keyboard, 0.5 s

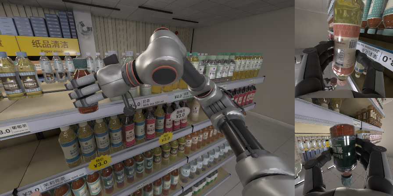R -175 98 322, -90 34 29, -30 0 -95, 52, tips 0 -34 144, 23 35 147, 0 36 146, -23 33 146. L -340 504 220, 64 16 75, -76 0 65, 49, tips 0 36 145, 23 -30 146, 0 -31 146, -23 -32 147. Base. Camera 1649, 0 35 94, 100 0 0

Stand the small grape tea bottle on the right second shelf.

R> x15 L> x15 B 0 -33 0.0
